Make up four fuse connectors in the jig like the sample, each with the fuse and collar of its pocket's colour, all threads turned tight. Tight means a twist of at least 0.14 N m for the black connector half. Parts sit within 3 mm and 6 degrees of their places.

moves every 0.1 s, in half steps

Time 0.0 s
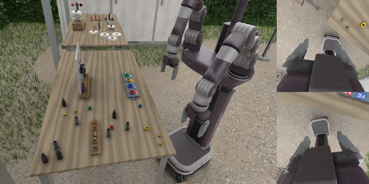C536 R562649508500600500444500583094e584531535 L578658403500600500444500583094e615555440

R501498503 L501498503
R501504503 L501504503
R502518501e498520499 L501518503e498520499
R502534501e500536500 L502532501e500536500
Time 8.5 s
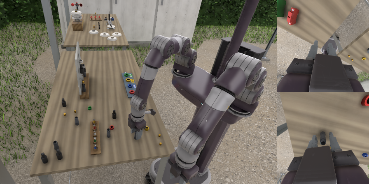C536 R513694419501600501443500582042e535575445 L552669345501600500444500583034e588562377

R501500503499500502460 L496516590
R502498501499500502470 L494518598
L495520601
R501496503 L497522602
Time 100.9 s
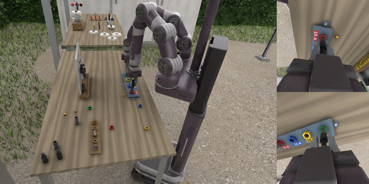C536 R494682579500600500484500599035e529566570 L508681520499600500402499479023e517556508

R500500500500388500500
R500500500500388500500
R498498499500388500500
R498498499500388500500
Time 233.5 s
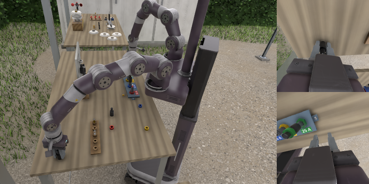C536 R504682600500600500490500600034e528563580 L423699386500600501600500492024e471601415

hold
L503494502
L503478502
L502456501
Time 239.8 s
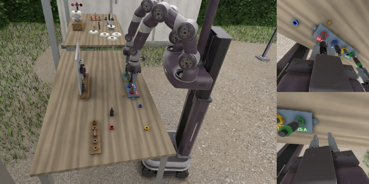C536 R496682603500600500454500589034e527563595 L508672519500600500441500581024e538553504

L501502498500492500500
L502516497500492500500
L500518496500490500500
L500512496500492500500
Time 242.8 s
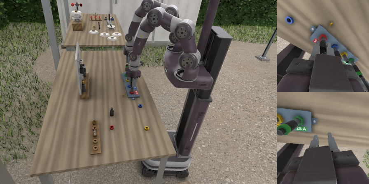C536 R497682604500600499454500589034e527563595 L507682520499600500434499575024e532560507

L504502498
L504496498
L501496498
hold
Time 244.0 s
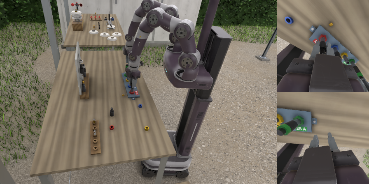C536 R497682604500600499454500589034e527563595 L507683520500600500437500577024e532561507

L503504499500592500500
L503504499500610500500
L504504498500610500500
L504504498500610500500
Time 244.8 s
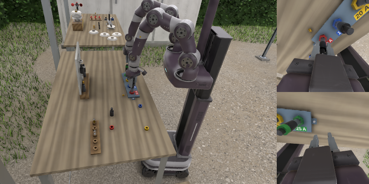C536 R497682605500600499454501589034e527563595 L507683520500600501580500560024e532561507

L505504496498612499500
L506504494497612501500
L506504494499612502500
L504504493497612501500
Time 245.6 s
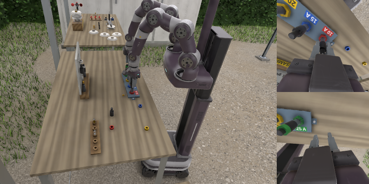C536 R497683605500600499454501589034e527563595 L508683520501600500554500416024e532561507

L503504495499612502500
L503504495499612502500
L503504495499604502500
L502504497499566502500
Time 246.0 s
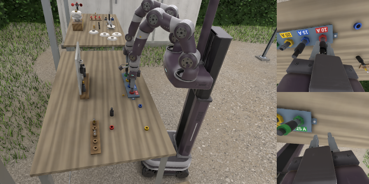C536 R497682604500600499454501589034e527563595 L508683520500600500481500402024e532561507

L502504497
L502504497498506499500
hold
hold
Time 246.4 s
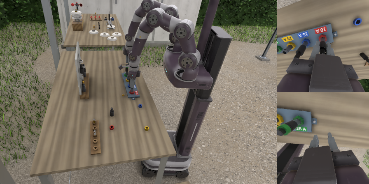C536 R497682604500600499454501589034e527563595 L508683520501600500476500403024e532561508

L502504497500478500511
L502504497500452500500
L502504497499422502500
L502500497499400502500
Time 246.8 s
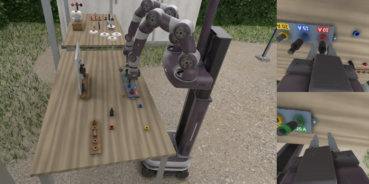C536 R497682604500600499454500589034e527563595 L507684520500600500529500404035e532562508

L504498498500390500500
L504498498500388500500
L503498499500388500500
L503498499500388500500
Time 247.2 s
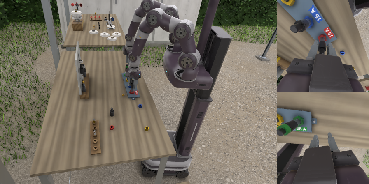C536 R497682604500600499454500589034e527563595 L508684520500600500585500448035e532562508

L501498498502388501500
L501498498502388501500
L503498499501388498500
L503500499501388498500
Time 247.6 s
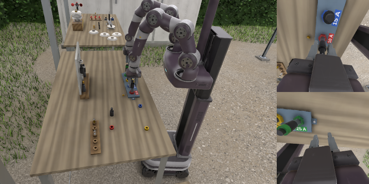C536 R497682604500600499454500589034e527563595 L508684520500600500592500538035e532561508

L501500498500390500500
L501498498500390500500
L503498499500388500500
L503498499502388501500
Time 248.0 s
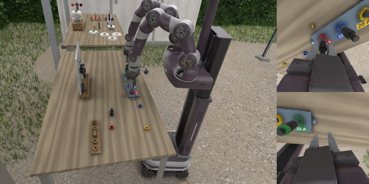C536 R497682604500600499454500589034e527563595 L508684520500600500544500590035e532561508

L501500498502388501500
L501500498500388500500
L501498498500388500500
L501498498502388501500
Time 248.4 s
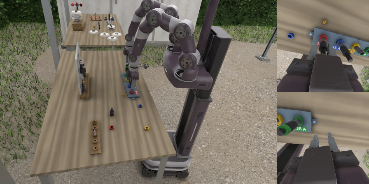C536 R497682604500600499454500589034e527563595 L508684520500600500463500593035e532561508

L503498499502388501500
L503498499500388500500
L503498499500390500500
L501500498502388501500
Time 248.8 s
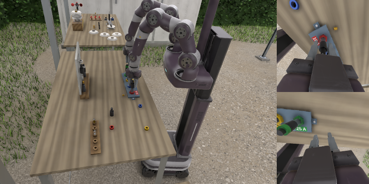C536 R497682604500600499454500589034e527563595 L508684520500600499406500535035e532561508

L502500497502388501500
L502498497502388501500
L503498499500388500500
L503498499500396500500
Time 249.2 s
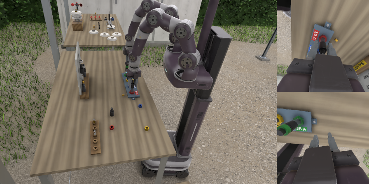C536 R497682604500600499454500589034e527563595 L508684520500600499411500455035e532562508

L503498499500436500500
L501498498502476501500
hold
hold
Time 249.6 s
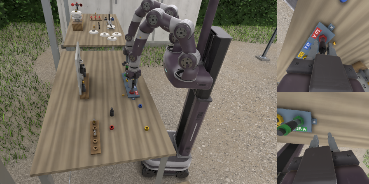C536 R497682604500600499454500589034e527563595 L508684520500600500422500438035e532561508

L503500499500522500465
L503500499500546500500
L501498498500572500500
L503498499500594500500
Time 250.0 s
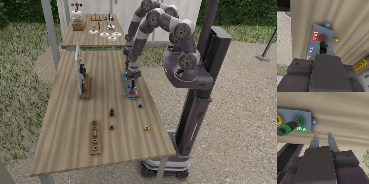C536 R497682604500600499454500589034e527563595 L508684520500600500403500474023e532562508

L503500499500602500500
L503500499500604500500
L503500499500604500500
L504500498500604500500
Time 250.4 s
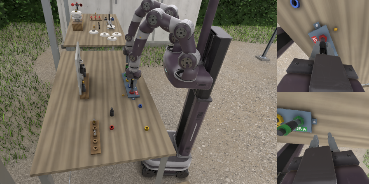C536 R497682604500600499454500589034e527563595 L507684520499600500413499549023e532561508

L504500498498604499500
L505500499498604499500
L505500499498604499500
L505500499498604499500
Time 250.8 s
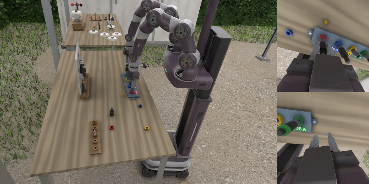C536 R497683604500600499454501589034e527563595 L507684520499600500481500598023e532561508

L505500499499606497500
L505500496499606497500
L505500496498604499500
L506500497498604499500
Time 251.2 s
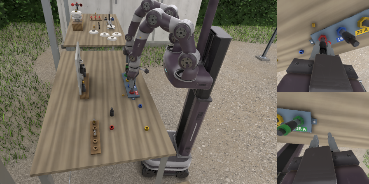C536 R497683605500600499454501589034e527563595 L507684520499600501548500588023e532561508

L505500496498604499500
L505500496498604499500
L505500496498604499500
L505500496498604499500
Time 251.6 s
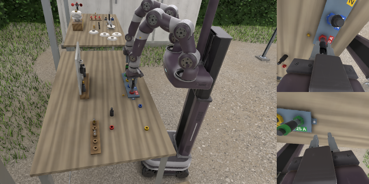C536 R497683604500600499454501589034e527563595 L507684520500600501596500529023e532562507

L505500496497604501500
L503500495497604501500
L503500495497604501500
L503500495498604499500
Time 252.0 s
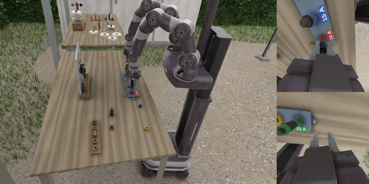C536 R497683605500600499454501589034e527563595 L508684520500600501589500454023e532562507

L503500495497604501500
L503500495497604501500
L502500497497606501500
L502500497497606501500
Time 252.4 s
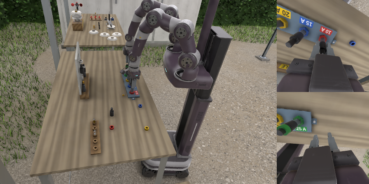C536 R497682604500600499454501589034e527563595 L508684520500600500530500405023e532562508

L500500496498604499500
L500498496500596500500
L502498497500560500500
L502498497499522502500
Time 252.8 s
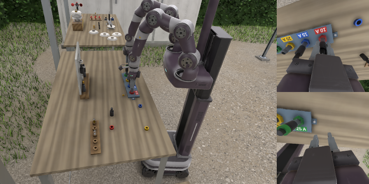C536 R497683604500600499454501589034e527563595 L508684520501600500476500403023e532562508

hold
hold
L502498497500480500512
L502498497500456500500
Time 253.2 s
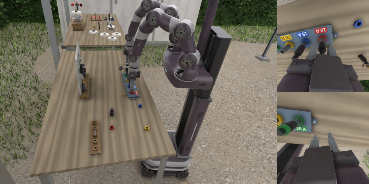C536 R497682604500600499454500589034e527563595 L508684520500600500485500401035e532562508

L501500498500428500500
L501500498500408500500
L503498499500398500500
L503498499500396500500
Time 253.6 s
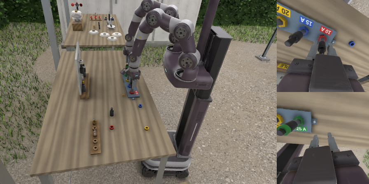C536 R497682604500600499454500589034e527563595 L508684520500600500551500414035e532562508

L501498498500396500500
L501498498500396500500
L503498499500396500500
L503500499500396500500
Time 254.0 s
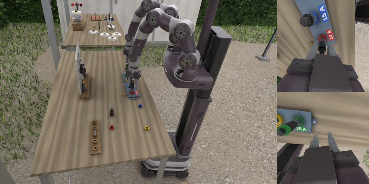C536 R497682604500600499454500589034e527563595 L508684520500600500599500484035e532562508

L501500498500398500500
L501498498502398501500
L503498499502396501500
L503498499501396498500
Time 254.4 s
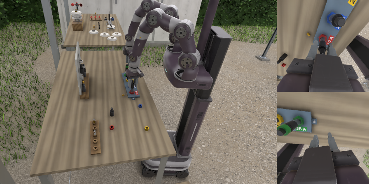C536 R497682604500600499454500589034e527563595 L508684520500600500587500549035e532562508

L501498498501396498500
L501500498500396500500
L504500498500398500500
L503498499502398501500
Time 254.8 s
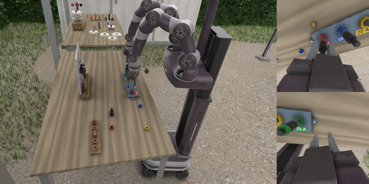C536 R497682604500600499454500589034e527563595 L508684520500600500529500596035e532562508

L501498498502396501500
L501498498500396500500
L501498498500396500500
L503500499500396500500
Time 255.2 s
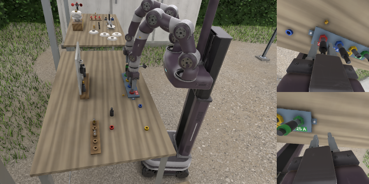C536 R497682604500600499454500589034e527563595 L508684520500600500453500589035e532562508

L503500499502396501500
L504498498502396501500
L502498497500398500500
L501498498500398500500
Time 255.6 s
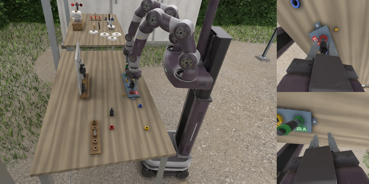C536 R497682604500600499454500589034e527563595 L508684520500600499405500531035e532562508

L501498498502396501500
L503498499502402501500
L503498499500440500500
L501498498500480500500
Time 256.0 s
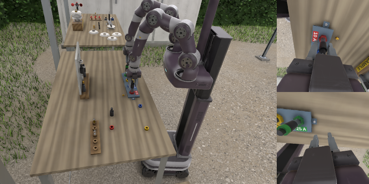C536 R497682604500600499454500589034e527563595 L508684520500600499403500476035e532562508

hold
L501500498500500500500
hold
L503498499
L503498499500504500465
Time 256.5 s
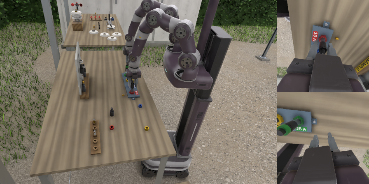C536 R497682604500600499454500589034e527563595 L508684520500600499403500476035e532562508

L503498499500522500500
L501498498500546500500
L501498498500576500500
L503498499500600500500
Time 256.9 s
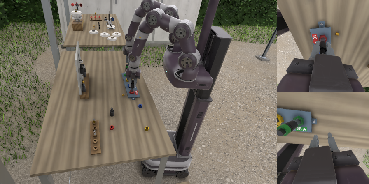C536 R497682604500600499454500589034e527563595 L508684520500600499402500518024e532562508

L503500499500610500500
L503500499500612500500
L504500498500612500500
L504498498501612498500
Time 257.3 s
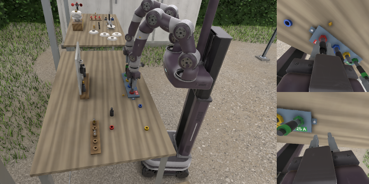C536 R497682604500600499454500589034e527563595 L507684520499600500448500585024e532562508

L504498498501612498500
L505500499498612499500
L505500499498610499500
L505500499498612499500
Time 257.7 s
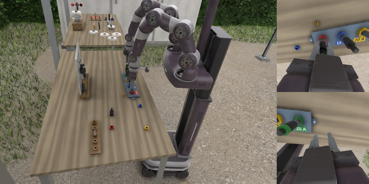C536 R497682604500600499454500589034e527563595 L507684520499600500527500596024e532562508

L505500499499612497500
L506500497499612497500
L505500496498612499500
L505498496498612499500
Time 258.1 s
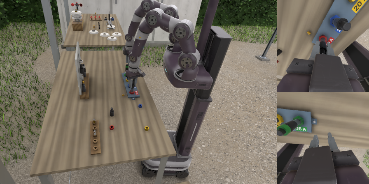C536 R497683605500600499454501589034e527563595 L507684520499600501590500544024e531562508

L505498496498612499500
L505500496498612499500
L505500496498612499500
L505500496497612501500
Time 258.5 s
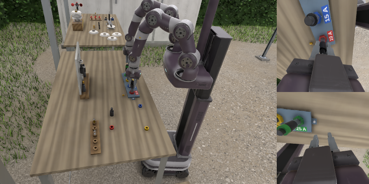C536 R497682604500600499454501589034e527563595 L507684520500600501593500463024e531562508

L505500496497612501500
L503500495497612501500
L503498495498612499500
L503498495498612499500
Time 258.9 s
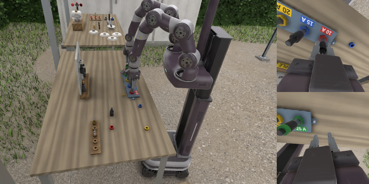C536 R497683604500600499454501589034e527563595 L508684520501600500525500403024e531562508

L503500495497612501500
L503500495497604501500
L502498497500566500500
L502498497500524500500
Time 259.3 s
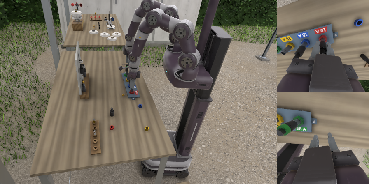C536 R497683604500600499454501589034e527563595 L508684520500600500476500403024e531562508

hold
hold
L502498497498480499511
L502498497498456499500
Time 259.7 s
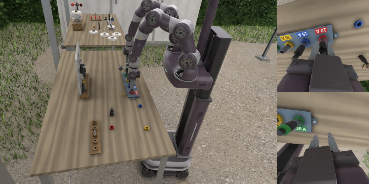C536 R497682604500600499454501589034e527563595 L508684520501600500486500401035e531562508

L502498497500428500500
L501498498500406500500
L501500498500398500500
L501500498500396500500
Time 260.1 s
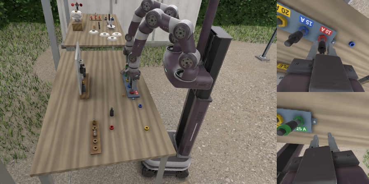C536 R497682604500600499454500589034e527563595 L508685520501600500551500414035e531562508

L503498499500396500500
L503498499500396500500
L501498498500396500500
L501498498500396500500
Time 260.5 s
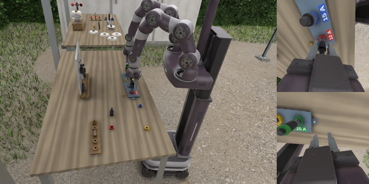C536 R497682604500600499454500589034e527563595 L508684520501600500597500475035e531562508

L501498498500396500500
L503498499500396500500
L503498499500396500500
L501498498502396501500
